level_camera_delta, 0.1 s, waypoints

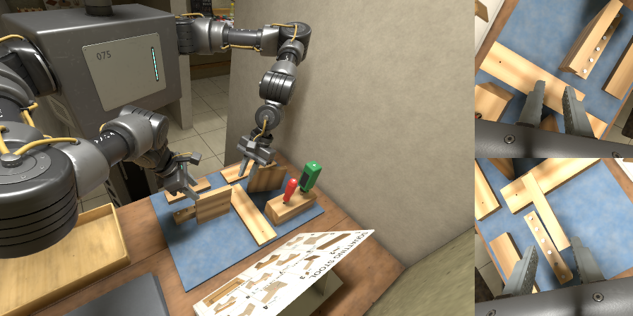R -84 535 425, 45 88 14, 22 4 -98, 42. L 74 522 484, -24 93 -27, -76 -1 65, 23. Base. Camera 723, 6 68 73, 100 -9 0

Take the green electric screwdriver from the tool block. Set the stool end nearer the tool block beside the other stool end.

R519495513506499490504 L521487499503492499526 B500500500
